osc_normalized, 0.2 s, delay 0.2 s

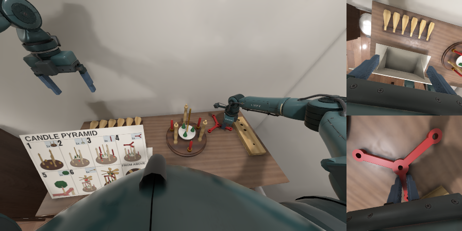R 507 -379 15, -1 0 -100, 86 -51 -1, 13. L 498 301 359, -1 0 -100, 0 -100 0, 110. Base. Head -7 48. Camera 108 -10 606, 66 -8 -74, -12 -99 0

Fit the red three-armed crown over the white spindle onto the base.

[0.001, 0.015, 0.253, 0.000, 0.000, 0.000, 0.86, 0.000, 0.000, 0.000, 0.000, 0.000, 0.000, -1.00, 0.000, 0.000, 0.000, 0.000, 0.000]
